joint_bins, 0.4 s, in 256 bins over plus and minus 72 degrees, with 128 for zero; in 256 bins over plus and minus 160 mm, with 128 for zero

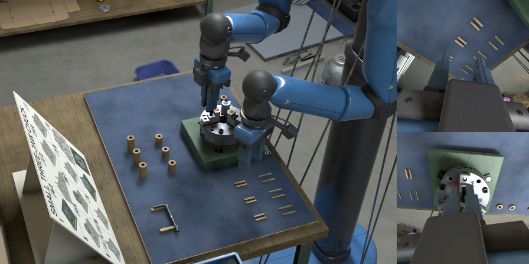R joints -35 -1 119 0 -114 20, 356 -19 169, 4 4 -100, 26 -97 -2, 12. L joints -6 -15 127 0 -112 -54, 330 188 146, 0 0 -100, -87 -50 0, 40. Torso joints 828. Base. Camera 892 1208 1250, -29 -69 -66, -93 35 4

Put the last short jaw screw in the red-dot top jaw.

128 128 127 128 128 128 0 128 128 128 128 128 128 109 128 128 128 128
